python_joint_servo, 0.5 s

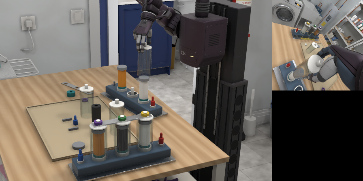R joints 136 24 -104 119 94 -61 70, 405 49 287, 0 0 -100, 88 47 0, 51, tips 13 8 105, 20 72 105, 5 72 105, -8 35 47, -18 35 43. Torso joints 668. Base. Camera 1463 1525 847, -52 -76 -38, -83 56 1
arm.servo_j([2.365, 0.421, -1.812, 2.075, 1.648, -1.060, 1.223])
arm.gripper.move(0.051)
arm.move_thumb(0.013, 0.008, 0.105)
arm.move_index(0.020, 0.072, 0.105)
arm.move_middle(0.005, 0.072, 0.105)
arm.move_ring(-0.008, 0.035, 0.047)
arm.move_little(-0.018, 0.035, 0.043)
torso.move(0.668)
base.move(0.000, 0.000, 0.000)

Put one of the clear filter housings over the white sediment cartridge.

arm.servo_j([2.338, 0.420, -1.836, 2.119, 1.581, -1.040, 1.280])
arm.gripper.move(0.036)
arm.move_thumb(0.015, 0.032, 0.101)
arm.move_index(0.019, 0.060, 0.105)
arm.move_middle(0.005, 0.061, 0.103)
arm.move_ring(-0.008, 0.034, 0.048)
